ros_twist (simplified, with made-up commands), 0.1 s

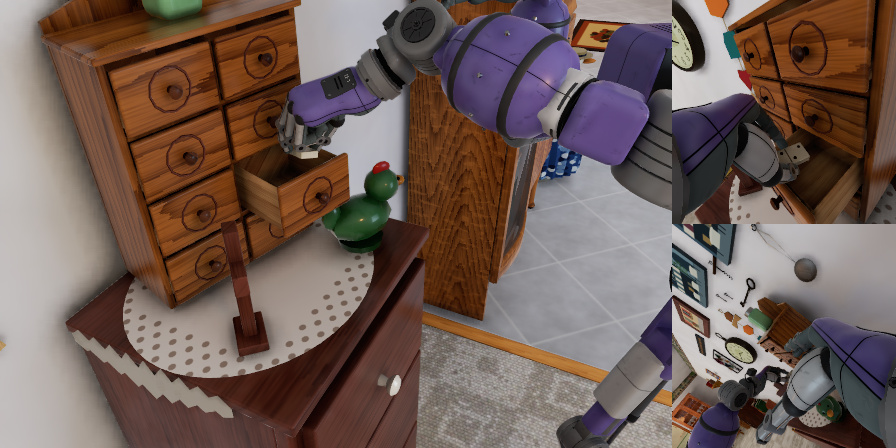R 262 -364 343, 55 83 -1, 83 -55 3, 96, tips 15 -12 123, 21 106 124, 4 106 125, -13 107 122. L 609 -232 209, 22 -37 -90, -97 -2 -23, 12, tips 16 -28 124, 15 -67 125, 6 -43 69, -10 -41 60. Camera 769 439 564, -23 -78 -58, -95 32 -5

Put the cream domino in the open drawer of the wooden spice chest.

right_twist: {linear: {x: 0.000, y: 0.000, z: 0.000}, angular: {x: 0.00, y: 0.00, z: 0.00}}
right_gripper: {position: 0.096}
right_thumb: {thumb_x: 0.000, thumb_y: 0.000, thumb_z: 0.000}
right_index: {index_x: 0.000, index_y: 0.000, index_z: 0.000}
right_middle: {middle_x: 0.000, middle_y: 0.000, middle_z: 0.000}
right_ring: {ring_x: 0.000, ring_y: 0.000, ring_z: 0.000}
left_twist: {linear: {x: 0.032, y: -0.065, z: -0.068}, angular: {x: 0.00, y: 0.00, z: 0.00}}
left_gripper: {position: 0.000}
left_thumb: {thumb_x: 0.000, thumb_y: -0.010, thumb_z: 0.000}
left_index: {index_x: 0.002, index_y: 0.016, index_z: -0.003}
left_middle: {middle_x: 0.000, middle_y: 0.000, middle_z: -0.010}
left_ring: {ring_x: 0.000, ring_y: 0.000, ring_z: 0.000}
